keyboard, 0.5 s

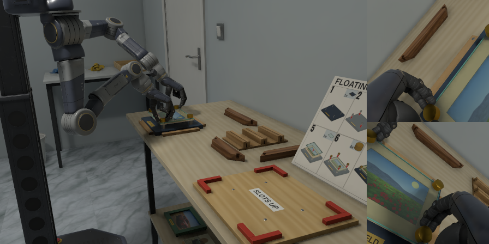R -108 401 1422, -1 100 -1, 96 1 28, 22, tips 15 29 124, 24 66 125, 6 66 125, -10 42 56, -22 42 51. L -55 400 1634, -1 100 0, -100 -1 2, 23, tips 15 -29 124, 24 -66 126, 6 -67 126, -10 -42 56, -22 -41 51. Base. Camera 463, -1 28 96, 100 5 0

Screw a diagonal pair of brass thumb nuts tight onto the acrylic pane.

R> d1 f1 q53 thumb 0 -1 0 L> d3 w1 q53 z2 B 0 0 0.1
